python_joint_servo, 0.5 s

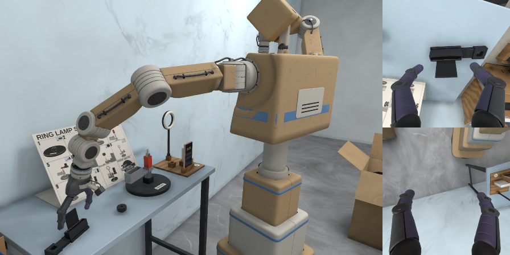R joints -24 146 46 99 -84 49 47, 352 -336 449, 1 0 -100, 0 100 0, 126, tips 0 -74 146, 0 74 147. L joints 88 89 -135 59 -33 19 16, 212 757 71, 20 12 -97, -53 85 0, 97, tips 0 58 146, 0 -56 147. Torso joints 547. Base. Camera -589 962 555, 74 -62 -25, -64 -77 3
right.servo_j([-0.427, 2.555, 0.798, 1.727, -1.467, 0.851, 0.822])
right.gripper.move(0.126)
right.move_thumb(0.000, -0.074, 0.146)
right.move_index(0.000, 0.074, 0.147)
left.servo_j([1.537, 1.549, -2.354, 1.024, -0.568, 0.337, 0.285])
left.gripper.move(0.097)
left.move_thumb(0.000, 0.058, 0.146)
left.move_index(0.000, -0.056, 0.147)
torso.move(0.547)
base.move(0.000, 0.000, 0.000)

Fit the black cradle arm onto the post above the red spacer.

right.servo_j([-0.426, 2.554, 0.799, 1.729, -1.467, 0.851, 0.823])
left.servo_j([1.473, 1.519, -2.388, 1.016, -0.468, 0.355, 0.355])
left.gripper.move(0.098)
left.move_index(0.000, -0.057, 0.147)
